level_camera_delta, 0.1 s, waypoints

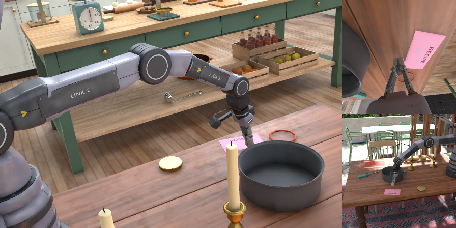R 166 594 1009, 20 97 14, -57 0 82, 0. Camera 1394, -5 43 90, 99 11 0

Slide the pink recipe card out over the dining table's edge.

R500500500
